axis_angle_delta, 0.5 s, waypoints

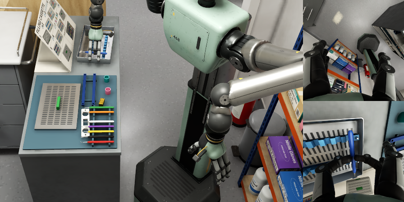R 158 -594 47, 21 21 -96, 66 69 29, 4, tips 0 -13 129, 23 78 145, 0 9 131, -23 78 145. L 421 397 351, 0 0 -100, 0 -100 0, 126, tips 0 76 145, 23 -74 147, 0 -74 147, -23 -74 147. Base. Camera 1143 795 1487, -50 -47 -73, -74 67 6

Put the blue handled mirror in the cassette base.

right position: -0.1 0.0 -2.1; rotation: 0.60 -0.80 -0.10 0.2; gripper: 0.0; thumb: 0.0 0.4 -0.3; index: 0.0 0.1 0.0; middle: 0.0 -0.7 -0.4; ring: 0.0 0.0 0.0
left position: 0.0 0.1 0.0; rotation: -0.56 -0.83 -0.01 0.1
base: 0.0 0.0 0.0
